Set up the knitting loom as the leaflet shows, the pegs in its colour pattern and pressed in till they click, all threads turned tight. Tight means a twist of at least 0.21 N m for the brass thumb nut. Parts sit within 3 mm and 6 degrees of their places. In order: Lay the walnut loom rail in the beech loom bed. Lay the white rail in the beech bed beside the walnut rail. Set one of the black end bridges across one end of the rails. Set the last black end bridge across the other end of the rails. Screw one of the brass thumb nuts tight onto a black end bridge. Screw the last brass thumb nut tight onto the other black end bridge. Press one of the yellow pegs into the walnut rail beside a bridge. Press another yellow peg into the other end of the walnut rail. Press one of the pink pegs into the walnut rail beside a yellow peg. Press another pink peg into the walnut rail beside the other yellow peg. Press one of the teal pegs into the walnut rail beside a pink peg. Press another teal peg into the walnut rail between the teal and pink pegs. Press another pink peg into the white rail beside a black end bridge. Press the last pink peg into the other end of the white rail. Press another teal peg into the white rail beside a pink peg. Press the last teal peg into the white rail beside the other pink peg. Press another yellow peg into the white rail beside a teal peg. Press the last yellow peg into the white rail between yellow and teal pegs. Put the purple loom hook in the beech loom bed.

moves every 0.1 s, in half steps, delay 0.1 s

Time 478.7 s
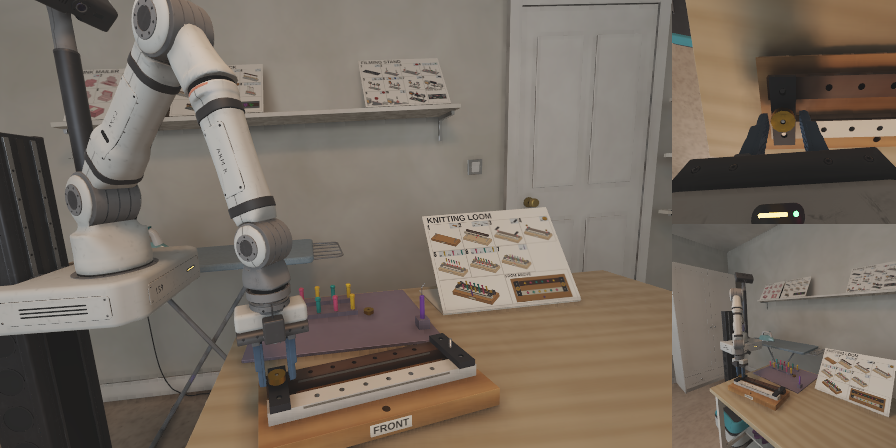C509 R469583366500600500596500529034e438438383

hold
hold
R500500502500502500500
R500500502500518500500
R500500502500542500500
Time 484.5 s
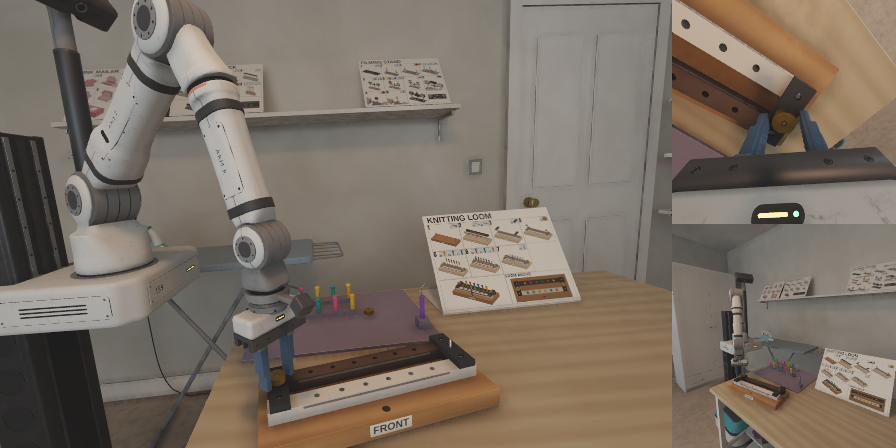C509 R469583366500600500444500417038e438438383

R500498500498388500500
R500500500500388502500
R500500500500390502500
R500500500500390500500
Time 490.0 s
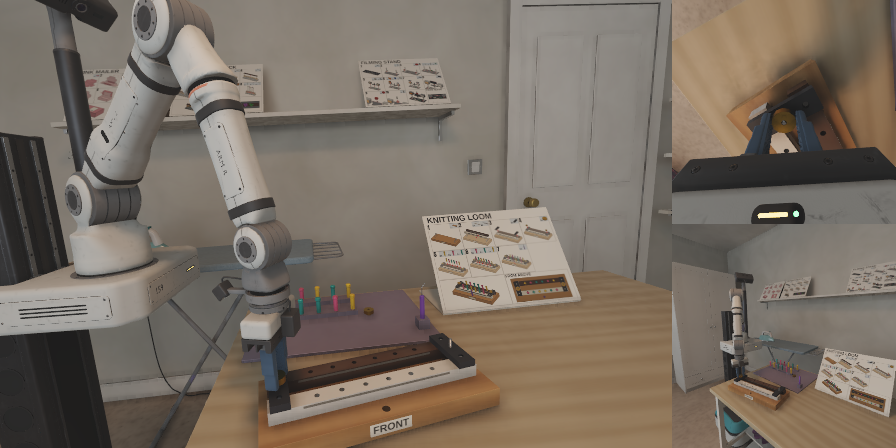C509 R469584366500600500523500597029e438438383

R502500500500498498510
R502500500500498498509
hold
hold
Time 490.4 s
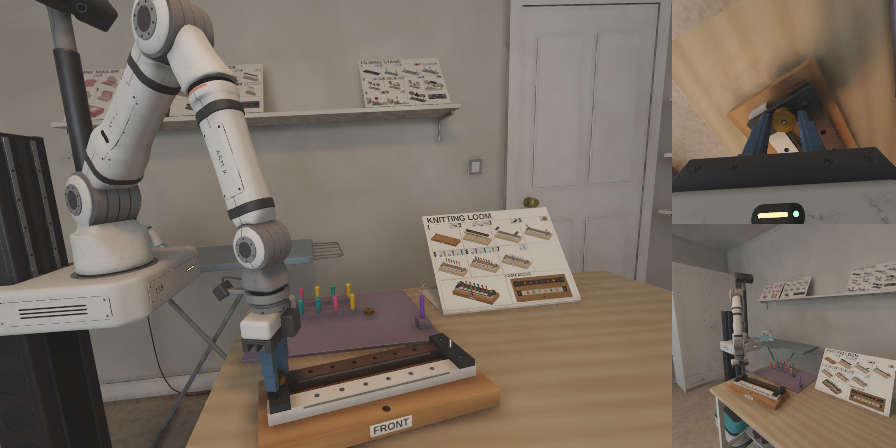C509 R469584366500600500524500597038e438438383

R498500500500498500500
R498500500500482500500
R500500500500458500500
R500500500498428500500
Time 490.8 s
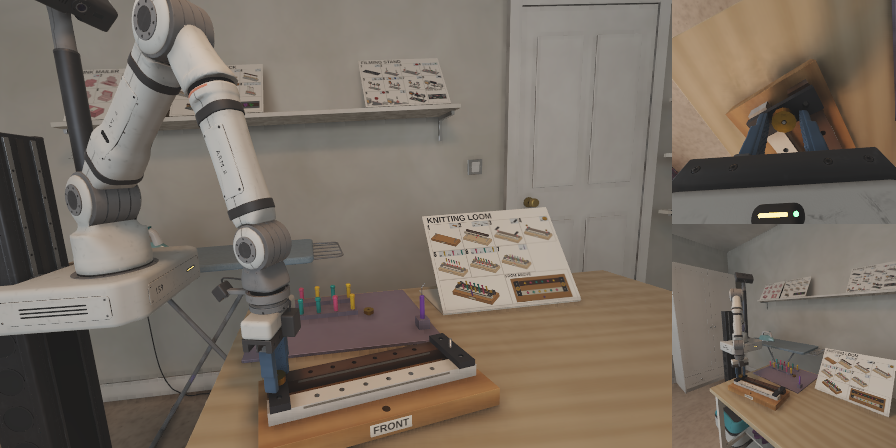C509 R469584366500600500519500598038e438438383

R500500500498404500500
R500500500500392502500
R500500500500390502500
R500500500500390500500
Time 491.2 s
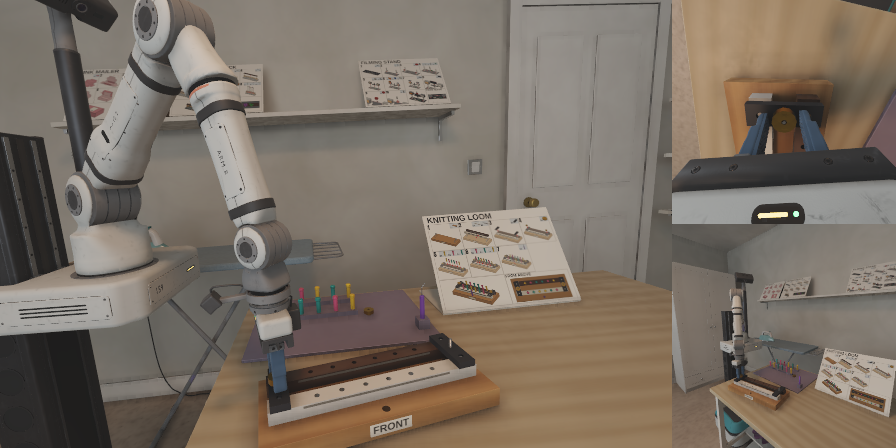C509 R469584366500600500457500590038e439438383

R498498500500390500500
R498498500500390500500
R500500500500388500500
R500500500500388500500
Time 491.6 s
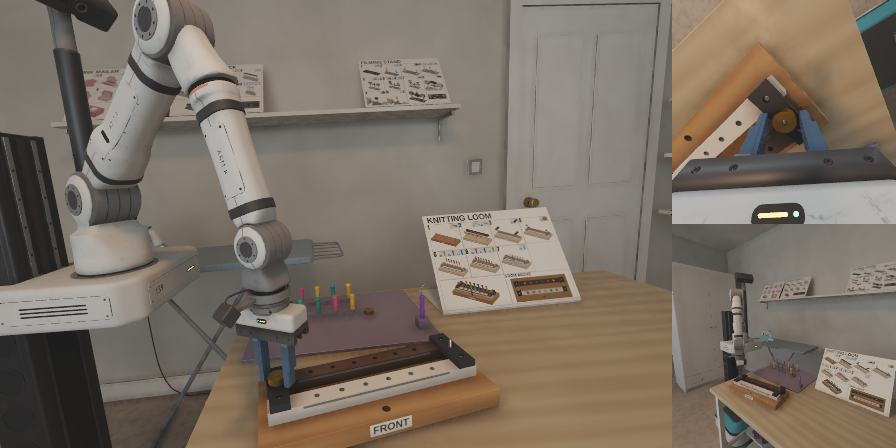C509 R469584366500600500405500532038e438438383

R500500500498390500500
R500500500498390500500
R500500500500390500500
R500500500500390500500
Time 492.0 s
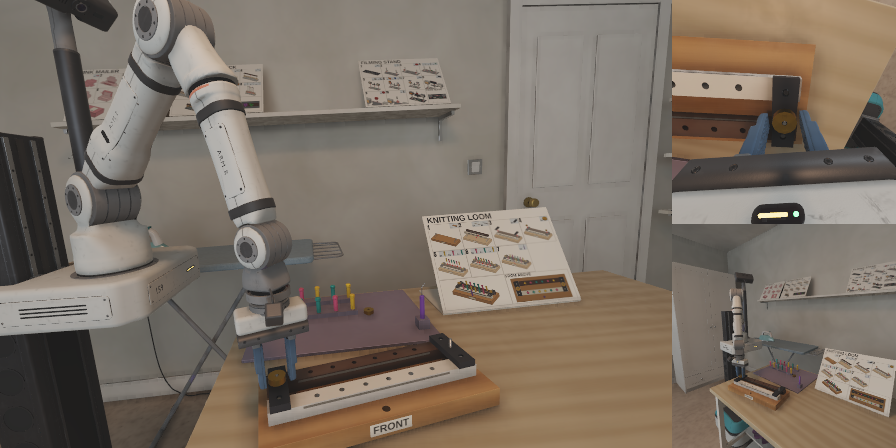C509 R469584366500600500411500454038e439438383

R500500498500388500500
R500498500498388500500
R500498500498390500500
R500500500500390502500
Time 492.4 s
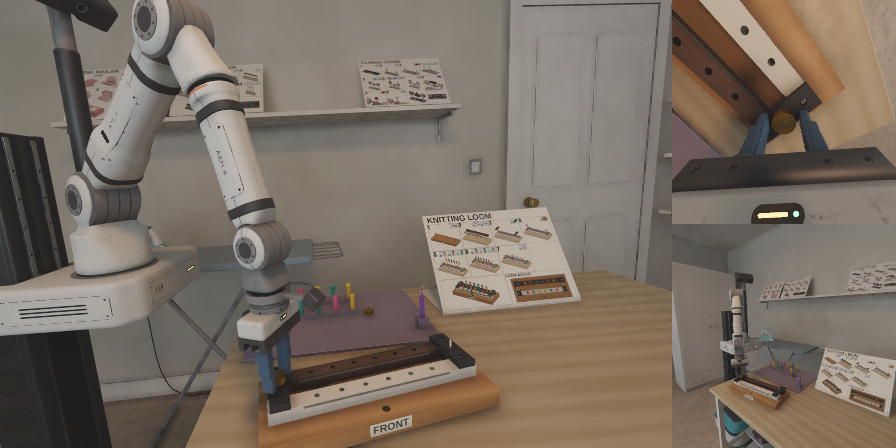C509 R469584366500600500471500404038e438438383

R500500500500390502500
R500500500500390500500
R498500500498388500500
R498500500498388500500
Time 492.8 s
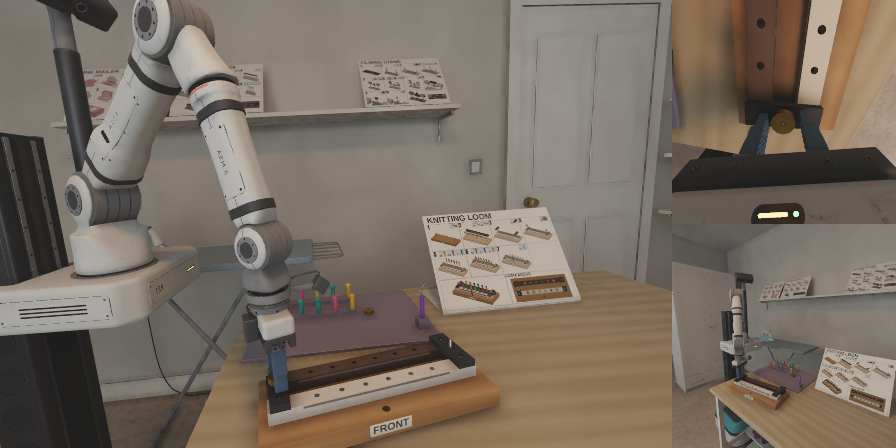C509 R469584366500600500549500413038e438438383

R500500500500390500500
R500500500500390500500
R500500500500390500500
R500500500500406500500
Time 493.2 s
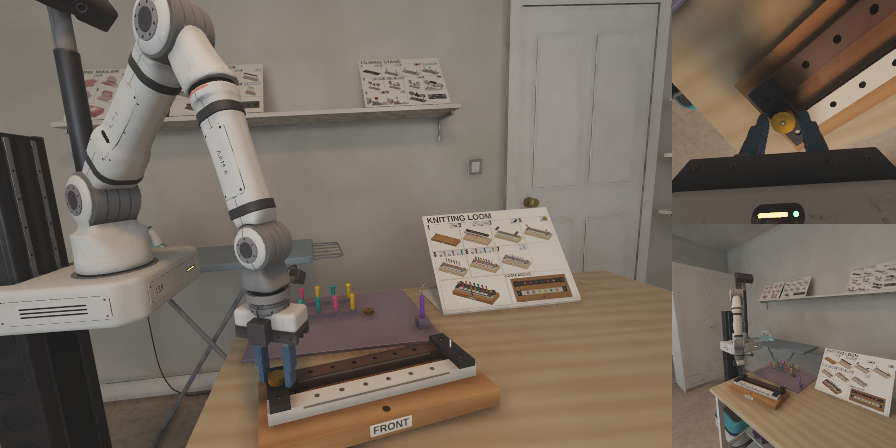C509 R469584366500600500597500475038e439438383

R500498500500428500500
R500498500500458500500
hold
R500500500
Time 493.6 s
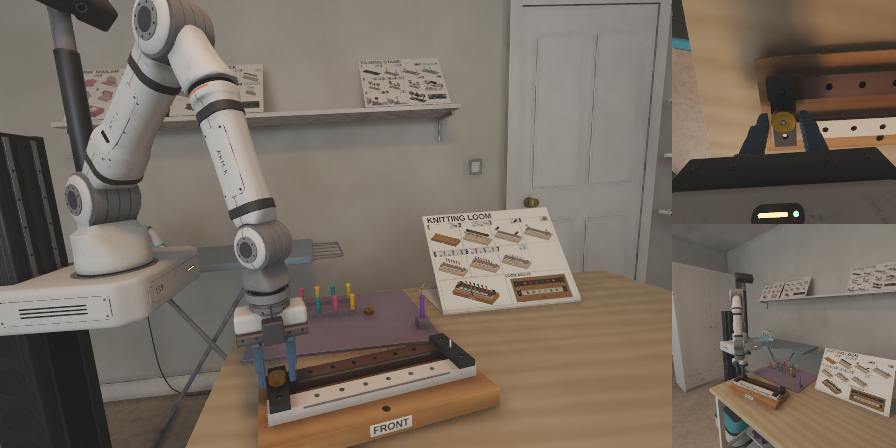C509 R469584366500600500596500527038e438438383

hold
R500500500500500500462
hold
hold
hold
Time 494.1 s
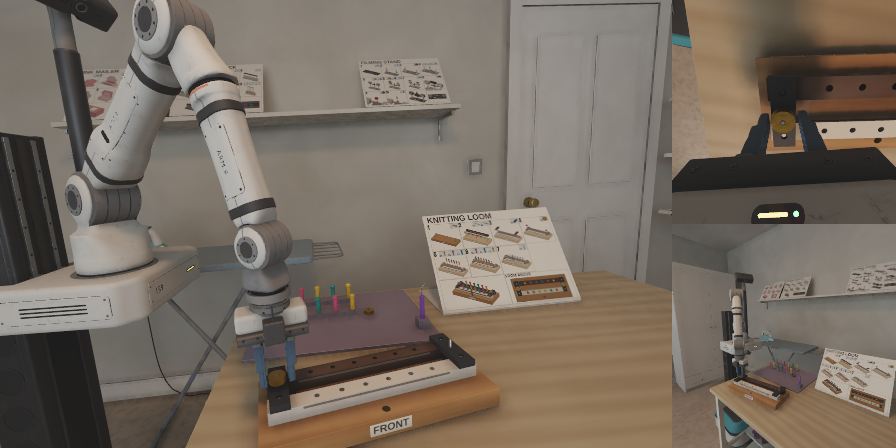C509 R469584366500600500596500529032e439438383

R502500500500502498500
R502500500500520498500
R502500500500542500500
R502500500500570500500
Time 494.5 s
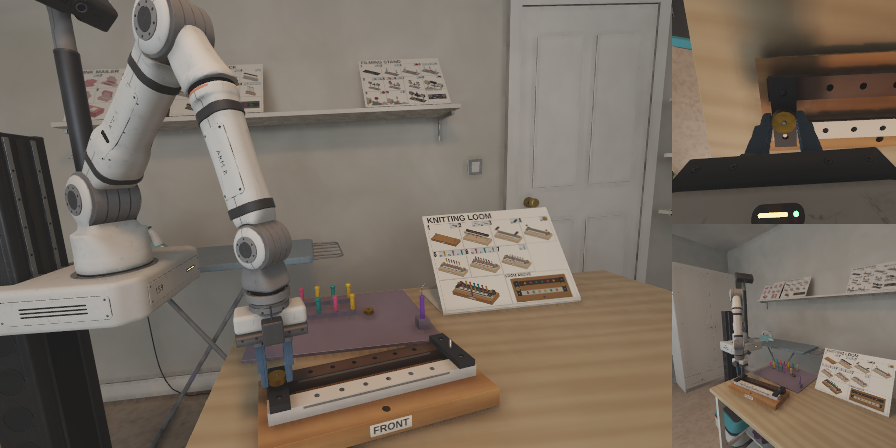C509 R469584366500600500597500524029e438438383

R502500500500596500500
R502500500500610500500
R502500500500612498500
R502500500500612498500
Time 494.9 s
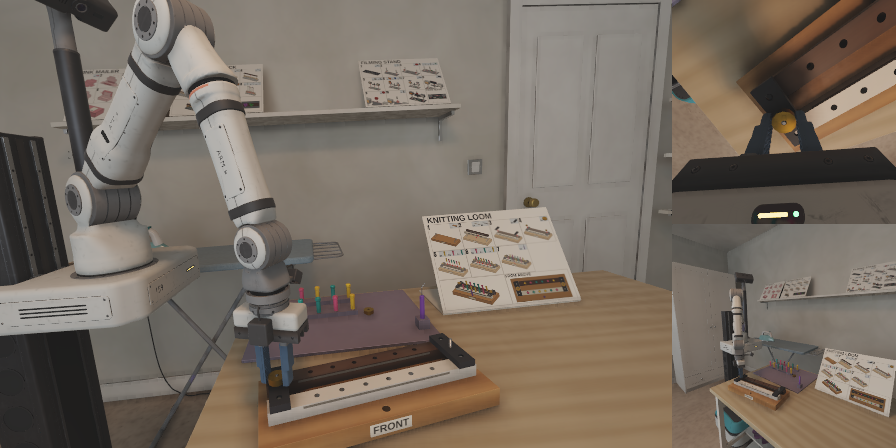C509 R469584366500600500593500462029e439438383

R502500500500612498500
R502500500500610498500
R502500500500610498500
R502500500500612498500
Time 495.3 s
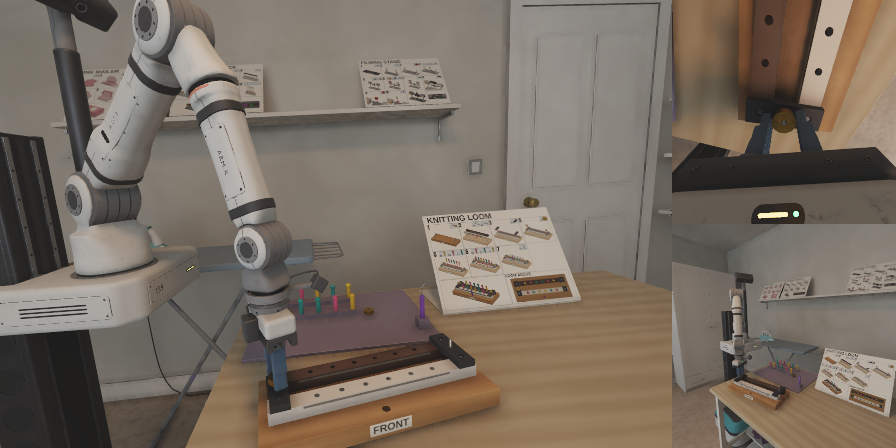C509 R469584366499600500537500407029e439438383

R502500500500612498500
R502500500500612498500
R502500500500612498500
R502500500500612498500
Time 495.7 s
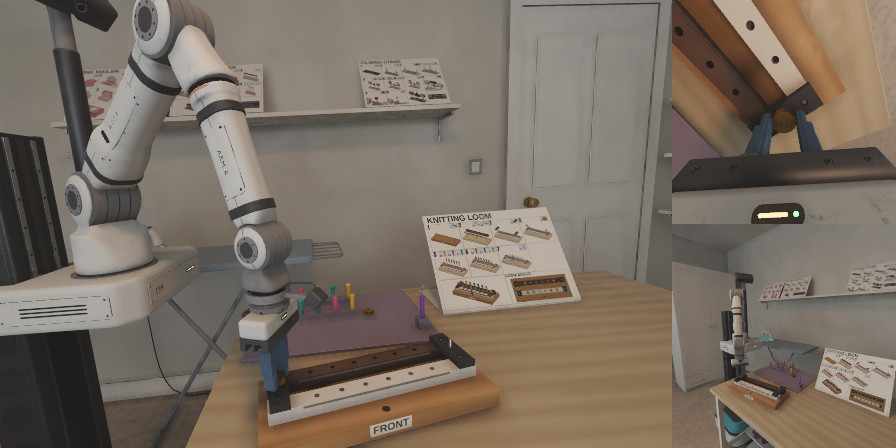C509 R469584366499600500459500409029e439438383

R502500500500610498500
R502500500500610498500
R502500500500612498500
R502500500500612498500
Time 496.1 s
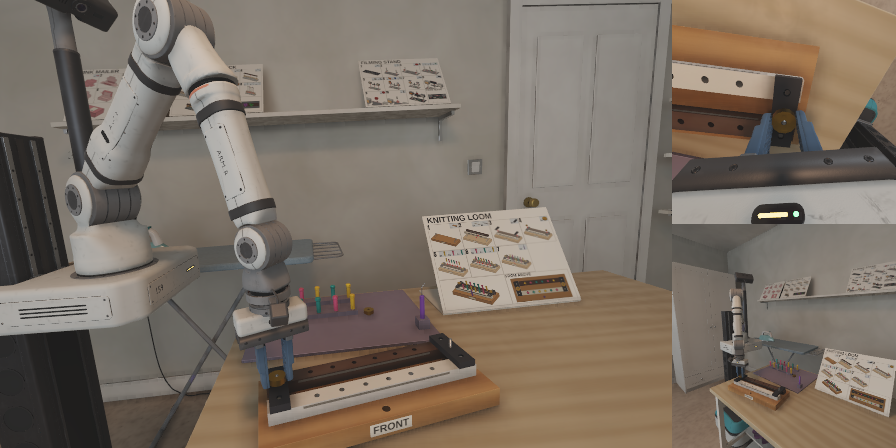C509 R469584366499600500406500466029e439438383

R502500500500610498500
R502500500500610498500
R502500500500612498500
R502500500500612498500
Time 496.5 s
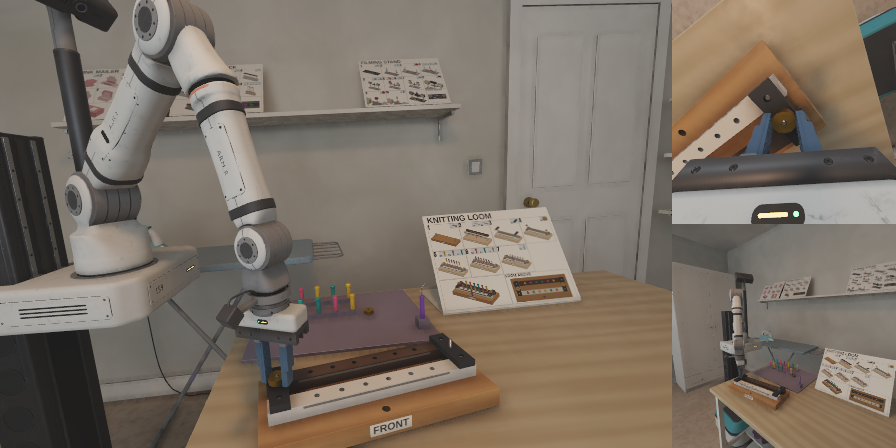C509 R469584366499600500410499544029e439438383

R502500500500612498500
R502500500500612498500
R502500500500610498500
R502500500500594498500
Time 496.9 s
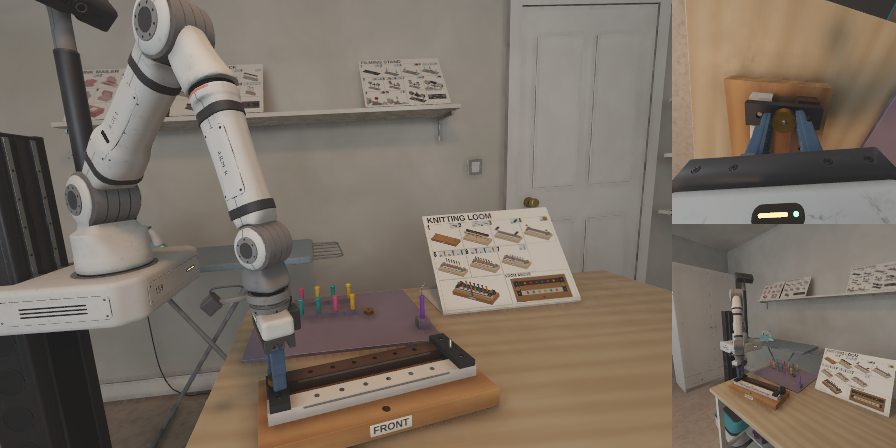C509 R469584366499600500470499595029e439439383

R502500500500572498500
R502500500500542498500
hold
hold
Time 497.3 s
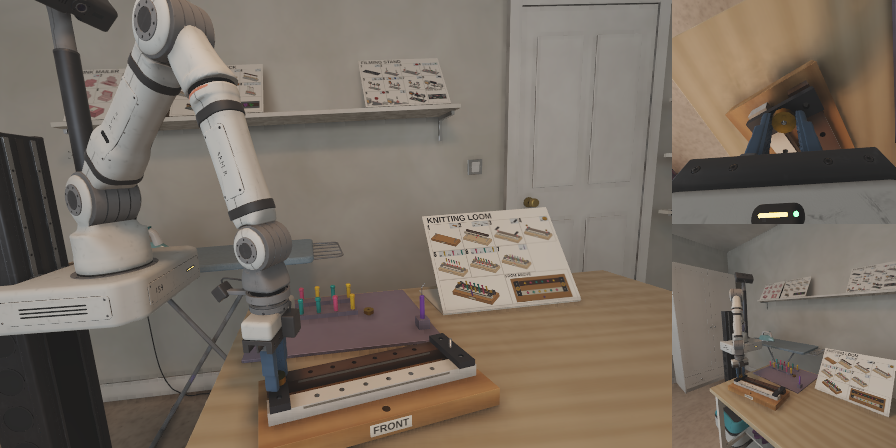C509 R469584366500600500522500597029e439439383

R502500500500500500510
R502500500500500500509
hold
hold
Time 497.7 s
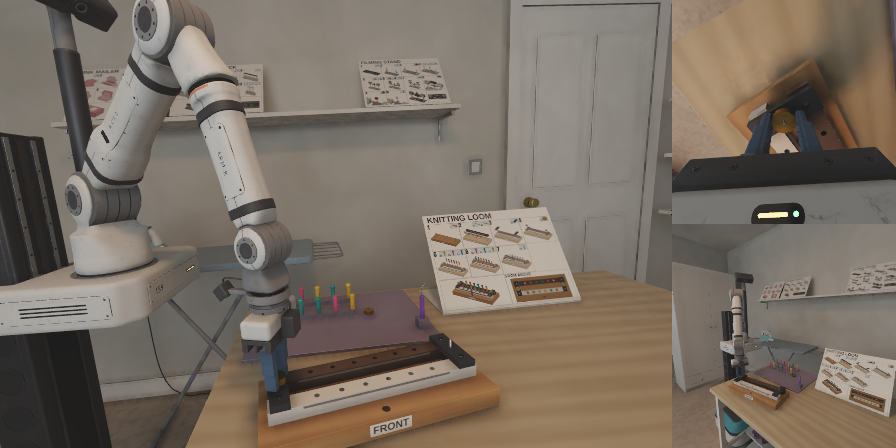C509 R469584366500600501524500597030e439439383

R498500500500498500500
R498500500500480500500
R500500500498456500500
R500500500498428500500
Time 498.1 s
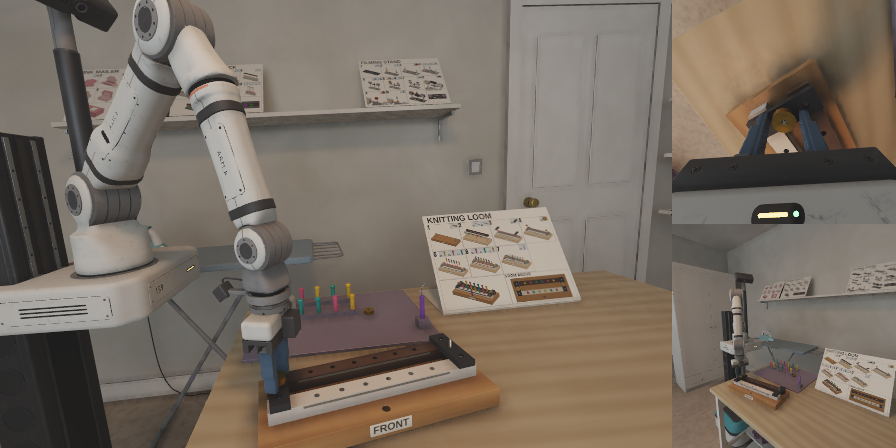C509 R469584366500600500519500598038e439439383

R498500500500406500500
R498500500500392500500
R500500500500390500500
R500498500500390500500
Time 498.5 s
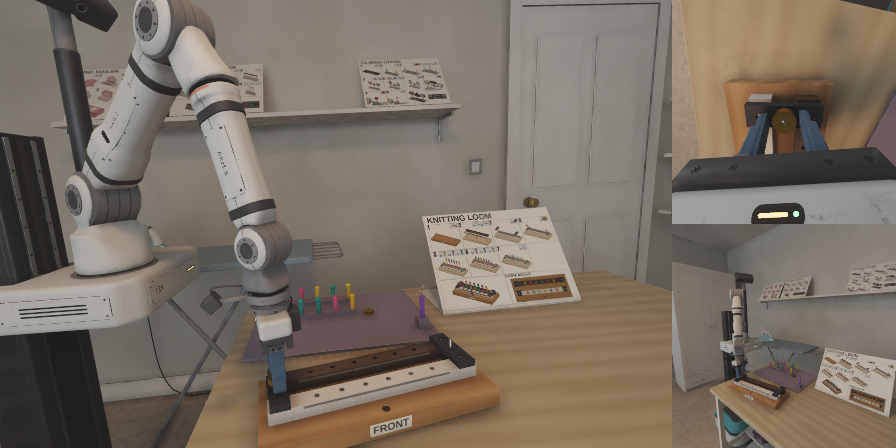C509 R469584366500600500458500591038e439439383

R500498500500390500500
R500500500500388500500
R500500500500388500500
R500500500498390500500
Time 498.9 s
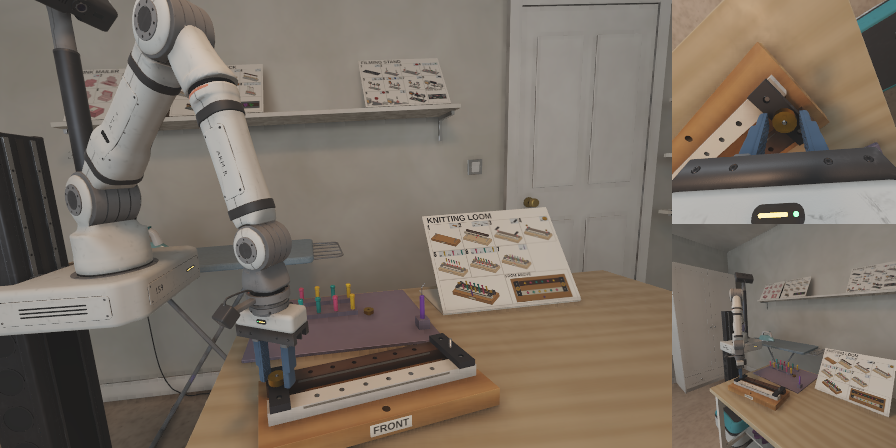C509 R469584366500600500405500532038e439438383

R500500500498390500500
R500500500500390502500
R500500500500388502500
R500500498500388500500
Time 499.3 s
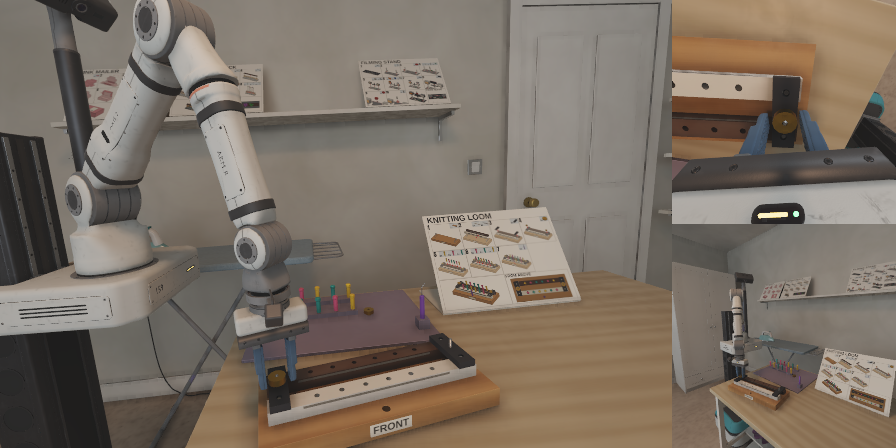C509 R469584366500600500411500455038e439439383

R498500500500390500500
R498498500498390500500
R500500500498388500500
R500500500500390500500
